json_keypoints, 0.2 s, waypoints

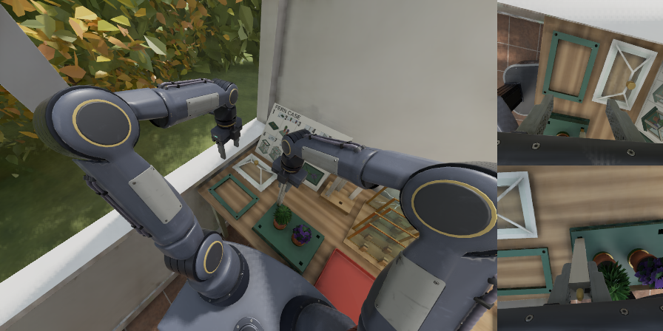R 404 82 199, 0 0 -100, -26 -97 0, 19. L 402 319 285, 0 0 -100, 99 -12 0, 68. Base. Camera 40 38 740, 56 30 -77, 48 -88 0
{"right": {"points": [403.8, 82.1, 318.6, 408.5, 100.8, 198.6, 398.5, 62.8, 198.7]}, "left": {"points": [401.9, 319.1, 404.9, 446.2, 313.6, 285.0, 358.4, 324.0, 284.7]}, "base": [0.0, 0.0, 0.000]}

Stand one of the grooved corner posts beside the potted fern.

{"right": {"points": [404.5, 79.5, 314.9, 407.0, 90.1, 195.0, 402.1, 70.8, 194.9]}, "left": {"points": [401.7, 318.9, 404.9, 446.1, 313.5, 285.1, 358.3, 323.9, 284.7]}, "base": [0.0, 0.1, 0.001]}
